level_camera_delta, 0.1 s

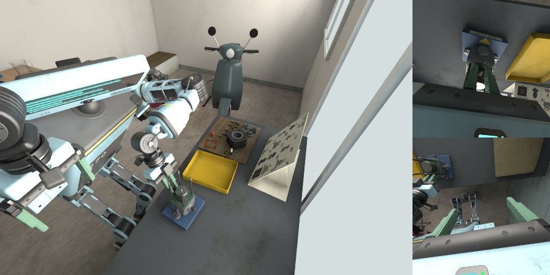R -291 358 204, 0 100 0, -33 0 -95, 110. L -125 614 397, 36 90 -22, 52 0 85, 16. Base. Camera 1484, 0 67 74, 100 0 0

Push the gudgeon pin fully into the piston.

R500500500 L489502507 B500500500
